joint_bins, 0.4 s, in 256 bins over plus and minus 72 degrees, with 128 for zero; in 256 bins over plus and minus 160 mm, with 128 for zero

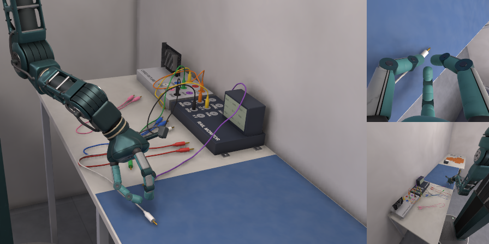R joints 98 6 87 33 -69 48, 53 -486 50, -19 -70 -69, -93 -10 36, 14, tips 0 -16 151, 12 7 151, -13 8 151. Torso joints 779. Base. Camera -589 -1072 677, 71 54 -45, 63 -77 6

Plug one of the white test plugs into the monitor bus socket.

129 134 112 130 136 122 35 128 126 129 131 130 130 125 129 130 128 128 128 128
